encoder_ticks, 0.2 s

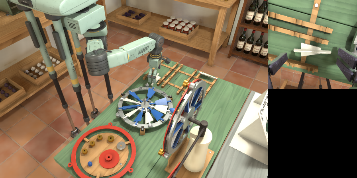R joints 52 106 -87 134 -75 78 69, 551 114 46, -1 6 -100, 21 -98 -6, 120. Torso joints 617. Base. Camera 1052 -776 907, -44 58 -69, 82 56 -5
2635,3259,1062,3573,1195,2934,2837,120,617,0,0,2048

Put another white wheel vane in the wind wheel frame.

2641,3255,1060,3575,1192,2929,2838,120,617,0,0,2048
